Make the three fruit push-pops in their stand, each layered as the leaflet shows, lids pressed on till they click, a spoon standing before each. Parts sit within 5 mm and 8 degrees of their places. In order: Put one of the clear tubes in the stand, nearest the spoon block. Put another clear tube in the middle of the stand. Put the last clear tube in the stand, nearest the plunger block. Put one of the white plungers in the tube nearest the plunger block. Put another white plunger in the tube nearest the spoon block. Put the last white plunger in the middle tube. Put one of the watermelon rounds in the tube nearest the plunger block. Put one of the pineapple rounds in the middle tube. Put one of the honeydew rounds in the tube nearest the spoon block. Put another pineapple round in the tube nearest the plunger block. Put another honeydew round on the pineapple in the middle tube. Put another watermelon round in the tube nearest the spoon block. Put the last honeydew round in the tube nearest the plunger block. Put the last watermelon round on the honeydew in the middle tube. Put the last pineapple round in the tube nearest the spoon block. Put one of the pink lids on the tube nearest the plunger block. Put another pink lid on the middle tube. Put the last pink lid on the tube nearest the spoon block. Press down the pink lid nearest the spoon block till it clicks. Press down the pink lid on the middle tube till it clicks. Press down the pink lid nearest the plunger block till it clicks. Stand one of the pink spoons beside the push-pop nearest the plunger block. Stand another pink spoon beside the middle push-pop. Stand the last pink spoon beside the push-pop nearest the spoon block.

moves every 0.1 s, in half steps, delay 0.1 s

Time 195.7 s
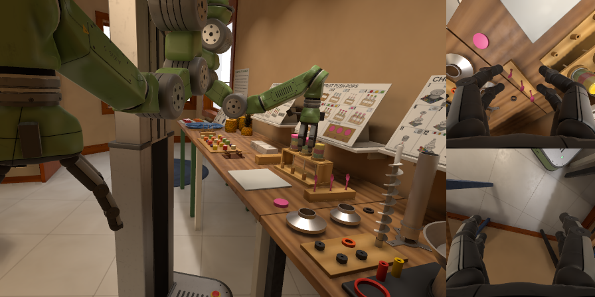C515 R448546318500600500583500555126t518426647i518574647m482574647r482426647e465509389 L582555487502600504544496590060t519538647i518462647m482462647r482538647e513521507

L438556437496500502500
L438560443496500502500
L441568449496500502500
L446574455
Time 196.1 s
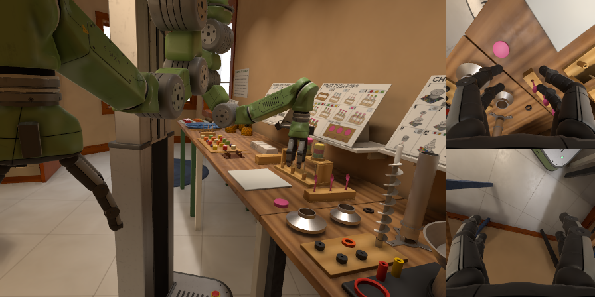C515 R448546318500600500583500555126t518426647i518574647m482574647r482426647e465509389 L568568472501600502544497590060t519538647i518462647m482462647r482538647e504531506

L458578466496498502500
L469576478
L481560488
L491540495
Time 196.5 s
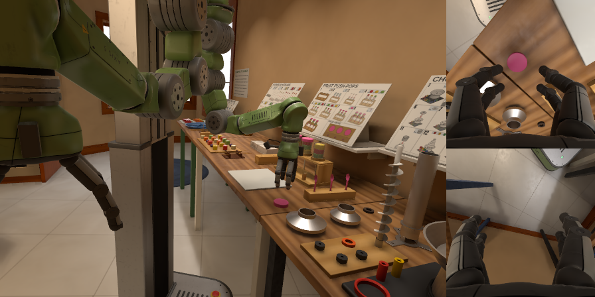C515 R448546318500600500583500555126t518426647i518574647m482574647r482426647e465509389 L559584464500600501543499590060t519538647i518462647m482462647r482538647e498538508

L497524500
L497514500
L499506502
hold
